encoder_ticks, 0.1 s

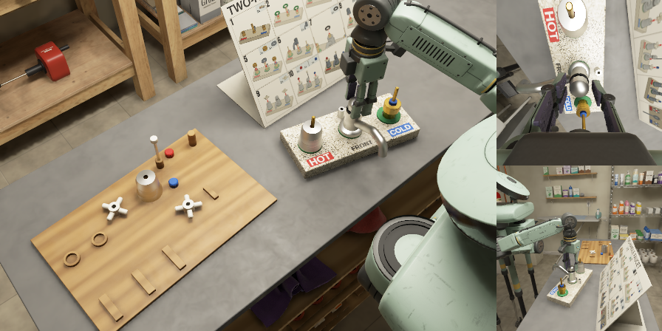R joints 103 109 -65 107 116 -107 -47, 520 -297 129, 0 0 -100, 86 -52 0, 44. Torso joints 580. Base. Camera 172 435 943, 40 -44 -80, -75 -66 -1
3222,3284,1304,3264,3369,834,1511,44,580,0,0,2048

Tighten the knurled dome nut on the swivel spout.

3220,3282,1306,3263,3367,830,1216,44,579,0,0,2048
